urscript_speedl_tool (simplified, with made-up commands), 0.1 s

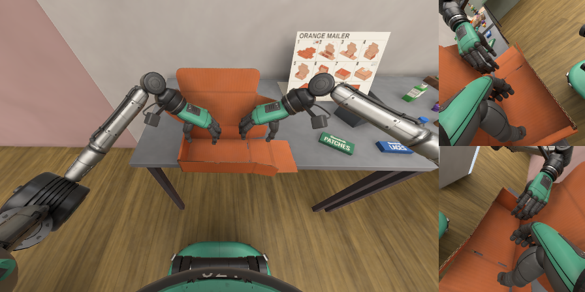R 124 375 326, -7 100 2, -99 -7 11, 68, tips 15 5 125, 21 88 125, 4 88 125, -12 89 121, -27 89 109. L -60 385 323, 0 100 0, -100 0 1, 68, tips 15 -5 124, 21 -88 125, 4 -88 125, -13 -88 122, -27 -88 109. Base. Head 0 43. Camera 1254, 0 79 61, 100 0 0

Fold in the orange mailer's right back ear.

right: speedl(in_tool([-0.025, -0.222, -0.057, -0.17, -0.02, 0.25]), a=5)
right: rq_move(76)
right: set_thumb([0.000, 0.000, 0.000])
right: set_index([0.000, 0.000, 0.000])
right: set_middle([0.000, 0.000, 0.000])
right: set_ring([0.000, 0.000, 0.000])
right: set_little([0.000, 0.000, 0.000])
left: speedl(in_tool([0.004, -0.010, 0.171, 0.00, 0.00, 0.00]), a=5)
left: rq_move(75)
left: set_thumb([0.000, 0.000, 0.000])
left: set_index([0.000, 0.000, 0.000])
left: set_middle([0.000, 0.000, 0.000])
left: set_ring([0.000, 0.000, 0.000])
left: set_little([0.000, 0.000, 0.000])
set_base([0.000, 0.000, 0.00])
set_head([0.00, 0.00])
